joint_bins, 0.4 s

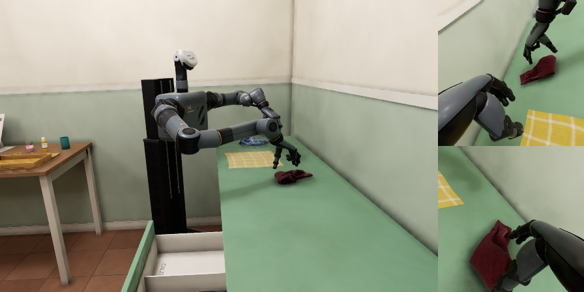R joints 57 47 -56 100 64 -58 15, 626 -40 885, 0 0 -100, 69 73 0, 92, tips 17 -8 124, 29 101 125, 6 101 125, -13 41 66. L joints 32 85 -27 143 63 -69 52, 485 188 987, 0 0 -100, -96 28 0, 44, tips 17 -16 123, 26 -77 124, 6 -77 125, -13 -40 67. Torso joints 593. Base. Camera 947 -1328 1338, -44 86 -26, 89 45 -4

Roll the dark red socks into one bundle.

117 120 119 119 111 141 131 245 128 128 128 128 128 128 128 128 128 128 128 128 128 128 128 128 128 128 128 117 128 128 128 128 128 128 128 128 128 128 128 128 128 128 128 128
